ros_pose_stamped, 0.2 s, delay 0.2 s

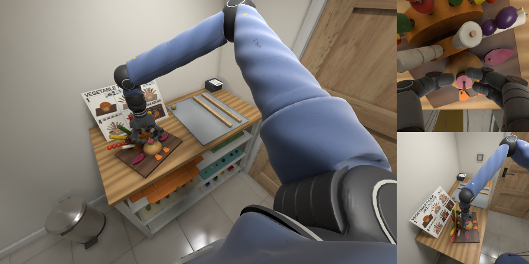R 728 -96 82, 0 0 -100, 1 -100 0, 26, tips 0 -27 159, 15 14 159, -15 29 161. Base. Camera 128 -47 666, 62 -37 -69, -51 -86 0
pose: {position: {x: 0.7283, y: -0.0958, z: 0.0815}, orientation: {x: -1.000, y: -0.005, z: 0.000, w: 0.000}}
gripper: {position: 0.0257}
thumb: {thumb_x: 0.0000, thumb_y: -0.0268, thumb_z: 0.1591}
index: {index_x: 0.0152, index_y: 0.0135, index_z: 0.1594}
middle: {middle_x: -0.0152, middle_y: 0.0294, middle_z: 0.1608}
base: {forward: 0.0000, left: 0.0000, turn_left: 0.000}

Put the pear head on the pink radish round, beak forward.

pose: {position: {x: 0.7287, y: -0.0957, z: 0.0833}, orientation: {x: -1.000, y: -0.005, z: 0.000, w: 0.000}}
gripper: {position: 0.0288}
thumb: {thumb_x: 0.0000, thumb_y: -0.0269, thumb_z: 0.1581}
index: {index_x: 0.0152, index_y: 0.0255, index_z: 0.1598}
middle: {middle_x: -0.0152, middle_y: 0.0253, middle_z: 0.1603}
